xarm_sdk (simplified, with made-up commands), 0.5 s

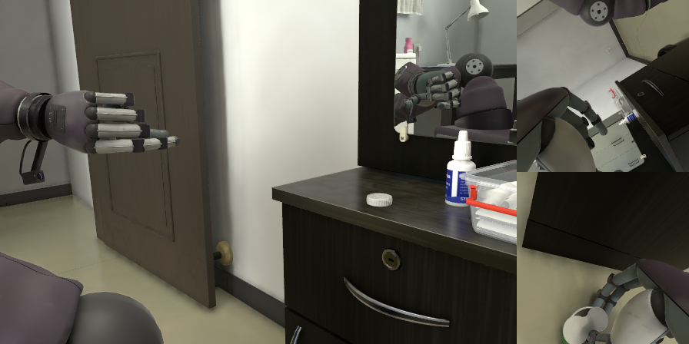R 517 -406 20, 3 0 -100, 64 -77 2, 20, tips 15 26 139, 24 60 141, 6 60 140, -9 35 59, -23 35 53. L 553 -222 701, 81 -57 -13, 58 82 0, 30, tips 15 -9 140, 15 -75 141, 7 -35 80, -9 -32 70, -22 -32 62. Camera 92 -680 789, 81 54 -21, 55 -84 -4
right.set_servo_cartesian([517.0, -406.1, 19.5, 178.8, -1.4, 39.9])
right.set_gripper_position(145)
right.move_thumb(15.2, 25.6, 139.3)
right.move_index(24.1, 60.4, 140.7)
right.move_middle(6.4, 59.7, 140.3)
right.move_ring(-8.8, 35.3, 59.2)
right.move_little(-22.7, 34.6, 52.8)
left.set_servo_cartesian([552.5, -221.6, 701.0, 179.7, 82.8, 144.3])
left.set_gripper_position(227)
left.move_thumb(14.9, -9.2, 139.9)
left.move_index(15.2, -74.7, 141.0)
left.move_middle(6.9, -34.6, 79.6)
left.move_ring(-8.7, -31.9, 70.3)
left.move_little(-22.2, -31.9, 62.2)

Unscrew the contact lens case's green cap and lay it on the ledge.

right.set_servo_cartesian([517.0, -405.5, 35.6, 178.8, -1.4, 39.9])
right.set_gripper_position(31)
right.move_thumb(16.1, 30.8, 138.2)
right.move_index(23.4, 56.4, 139.4)
right.move_middle(6.4, 58.4, 139.9)
right.move_ring(-8.8, 35.3, 60.2)
right.move_little(-22.7, 34.6, 53.8)
left.set_servo_cartesian([552.5, -221.8, 700.9, 179.6, 82.8, 144.3])
left.set_gripper_position(225)
left.move_thumb(14.9, -9.9, 139.8)
left.move_index(15.2, -74.6, 141.0)
left.move_middle(6.9, -34.6, 79.8)
left.move_ring(-8.8, -31.9, 70.4)
left.move_little(-22.3, -32.5, 61.8)
